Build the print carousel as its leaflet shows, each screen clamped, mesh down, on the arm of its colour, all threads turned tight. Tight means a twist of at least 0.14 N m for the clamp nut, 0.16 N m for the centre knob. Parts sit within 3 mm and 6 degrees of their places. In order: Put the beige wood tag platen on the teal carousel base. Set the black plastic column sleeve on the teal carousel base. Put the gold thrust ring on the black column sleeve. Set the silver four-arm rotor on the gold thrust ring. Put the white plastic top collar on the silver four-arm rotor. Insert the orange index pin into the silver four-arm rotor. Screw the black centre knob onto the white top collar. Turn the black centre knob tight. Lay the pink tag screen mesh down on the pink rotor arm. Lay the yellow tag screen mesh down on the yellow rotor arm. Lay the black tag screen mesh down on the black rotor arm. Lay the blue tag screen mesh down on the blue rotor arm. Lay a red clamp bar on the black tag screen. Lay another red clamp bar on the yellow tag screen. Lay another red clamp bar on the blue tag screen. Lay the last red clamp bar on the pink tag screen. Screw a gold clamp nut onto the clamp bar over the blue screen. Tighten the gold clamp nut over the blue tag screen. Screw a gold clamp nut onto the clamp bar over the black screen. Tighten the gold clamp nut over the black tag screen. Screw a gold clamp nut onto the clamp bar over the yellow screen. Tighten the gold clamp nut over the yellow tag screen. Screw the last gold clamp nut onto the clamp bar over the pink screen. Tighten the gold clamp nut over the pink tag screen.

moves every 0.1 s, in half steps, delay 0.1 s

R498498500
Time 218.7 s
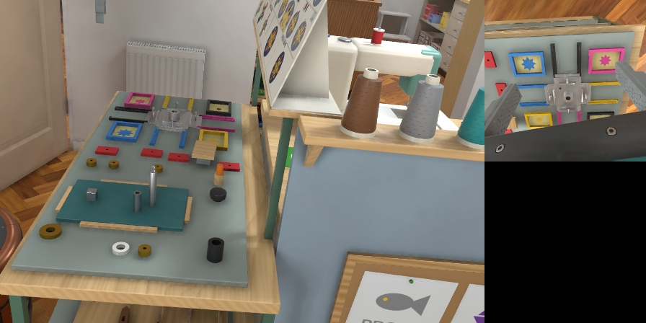C527 R412582601500600500480500598110

R498498500500490500500
R498498500500474500500
R498498498500446500500
R497498497500420500500
R496498499500404500500
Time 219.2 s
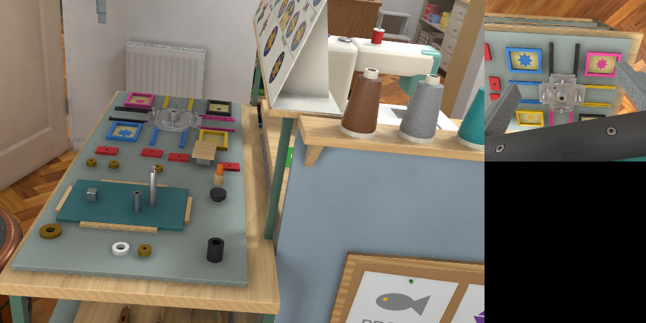C527 R412582601500600500460500592110

R496498498500400500500
R498498499500412500500
R498498499500432500500
R499498499501454501500
hold
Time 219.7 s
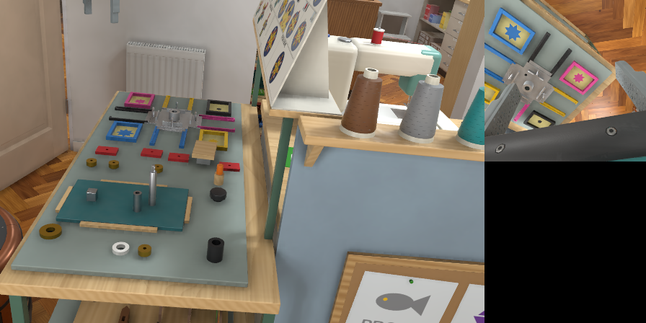C527 R412582601500600500419500558110

hold
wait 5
R496496498
hold
R496494498
hold
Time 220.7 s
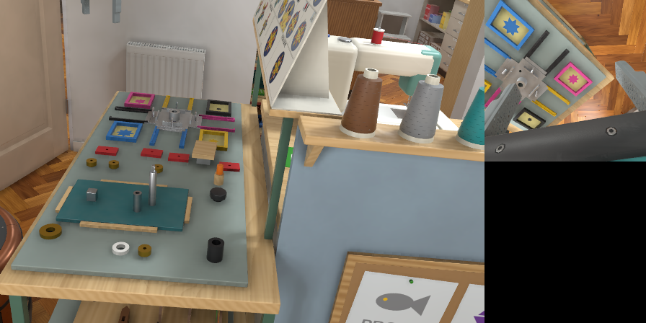C527 R412581601500600500416500554110

hold
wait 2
E491498
E469492
E437483
E402473
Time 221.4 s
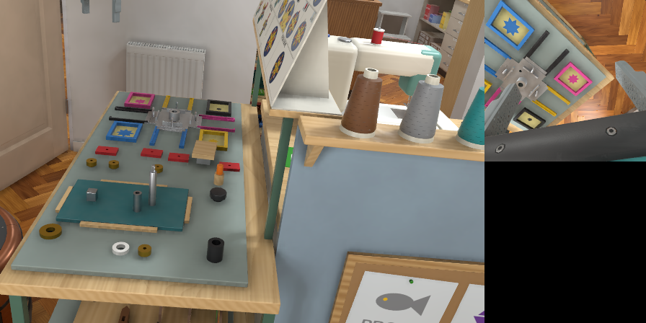C527 R412581601500600500416500554110

E372465
E353460
E346458
E354460
E374465
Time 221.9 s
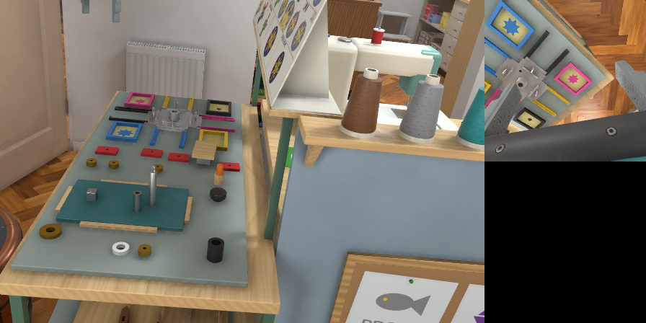C527 R412581601500600500416500554110

E405474
E442484
hold
hold
hold
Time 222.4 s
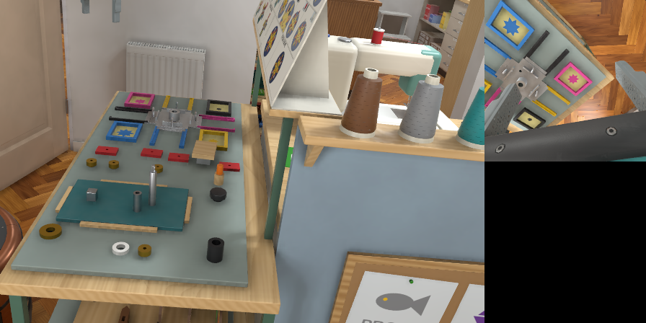C527 R412581601500600500416500554110

hold
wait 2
E503502
E517512
E542529
E575551
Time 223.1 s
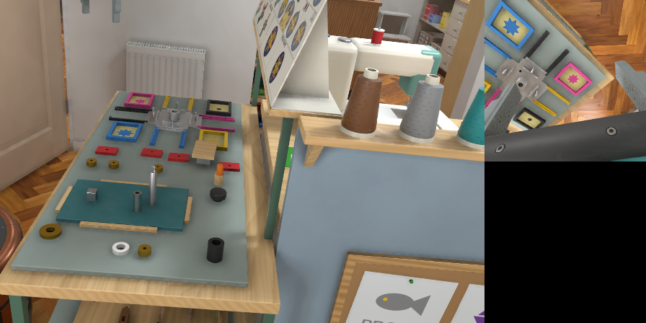C527 R412581601500600500416500554110

E608574
E636593
E655606
E664612
E663611
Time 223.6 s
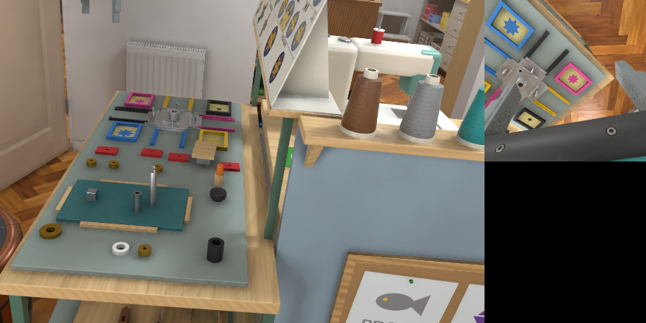C527 R412581601499600500416500554110

E651603
E629588
E599568
E563543
hold
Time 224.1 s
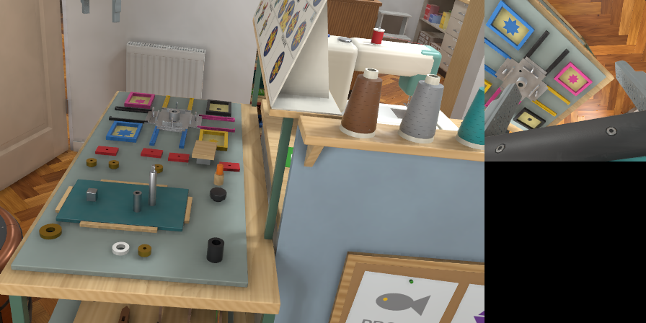C527 R412581601500600500416500554110

hold
hold
hold
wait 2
R518512484499496498500
R540528467499492498500
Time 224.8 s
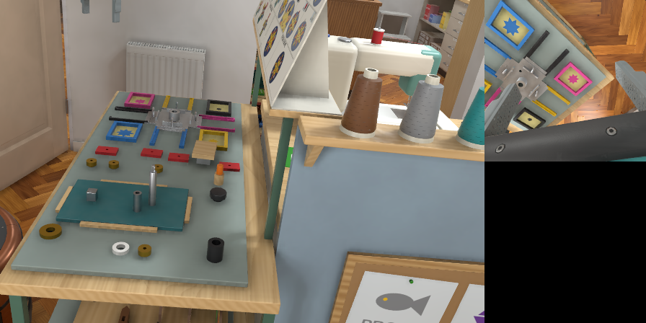C527 R412581601500600500416500554110

R573550444500486500500
R599568424500482500466
R615578412500480500500
R623584405500478500500
R624586402499478498500
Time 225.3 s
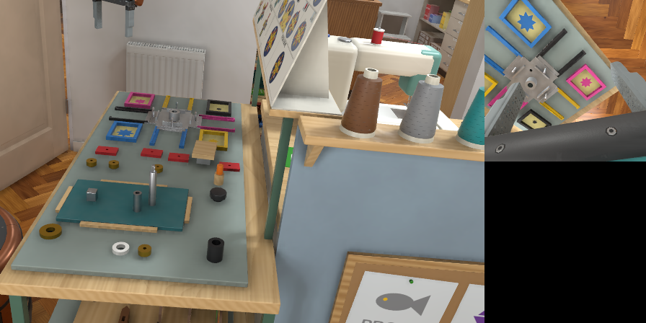C527 R427592590499600500411499546078

R627588401499476498500
R626588402499476498500
R628588402499476498500
R627588401499478498500
R627588402499478498500
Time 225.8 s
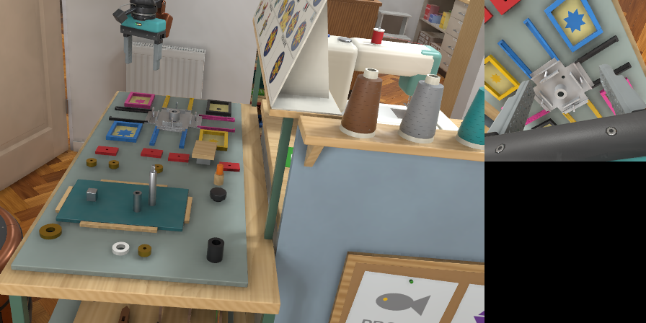C527 R451608572499600500405499532076

R626586403499478498500
R628586402499476498500
R628588403499476498500
R628586403500476498500
R623584407500478498500
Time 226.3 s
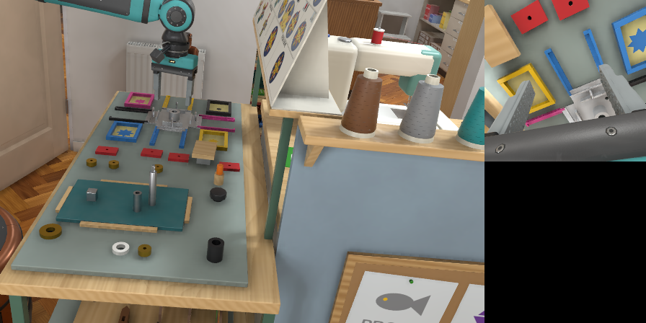C527 R475625553500600501402500518076

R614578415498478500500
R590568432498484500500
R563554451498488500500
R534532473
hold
